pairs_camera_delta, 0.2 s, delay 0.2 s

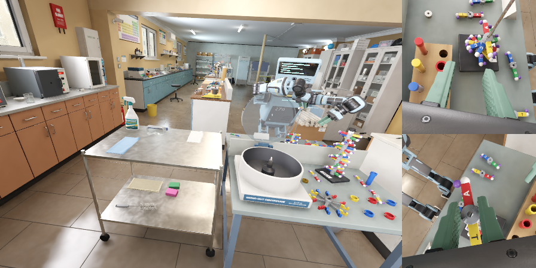R 777 -215 1278, 52 56 64, 54 36 -76, 23. L 886 -81 1239, -68 57 46, 28 -38 88, 36. Base. Camera 618, 6 -92 -40

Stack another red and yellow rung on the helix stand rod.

R: position x=+0 y=+9 z=+3 rotation rx=-0.1 ry=+0.1 rz=+0.0 grip=-23 | L: position x=+0 y=+0 z=+0
